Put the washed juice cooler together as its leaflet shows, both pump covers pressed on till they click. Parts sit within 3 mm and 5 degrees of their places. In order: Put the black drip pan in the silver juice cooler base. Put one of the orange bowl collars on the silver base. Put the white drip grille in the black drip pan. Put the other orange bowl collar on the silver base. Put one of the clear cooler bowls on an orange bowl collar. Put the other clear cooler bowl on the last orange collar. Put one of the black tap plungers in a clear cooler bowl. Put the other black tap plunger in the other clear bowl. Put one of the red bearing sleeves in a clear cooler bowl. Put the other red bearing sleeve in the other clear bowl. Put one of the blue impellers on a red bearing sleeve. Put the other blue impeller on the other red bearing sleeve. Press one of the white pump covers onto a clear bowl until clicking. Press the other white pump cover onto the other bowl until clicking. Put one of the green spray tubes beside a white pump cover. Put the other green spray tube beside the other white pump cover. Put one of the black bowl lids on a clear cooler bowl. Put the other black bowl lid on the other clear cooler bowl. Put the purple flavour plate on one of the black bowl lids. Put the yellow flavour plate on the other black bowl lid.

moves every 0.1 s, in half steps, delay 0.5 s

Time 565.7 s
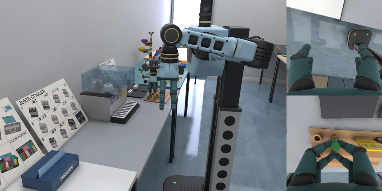C519 R524654717500600500528500596008t519490631i519514631m481507628r481495628e579546709 L523574454500600500509500600112t519566631i519434631m481434631r481566631e597535460

R500462500r500509495
R499430497m500491496
R492402490500502500500t500511495
R471384471
R449380452
R434382438
R426384432
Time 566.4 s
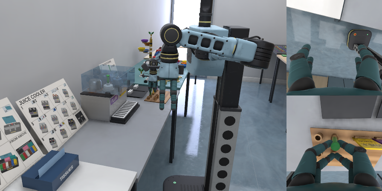C519 R524651717500600500528500596009t519490631i519514631m481507628r481495628e580545709 L523574454500600500509500600112t519566631i519434631m481434631r481566631e597535460

R425386430
R424386431
R425386430
R423384429e427516497
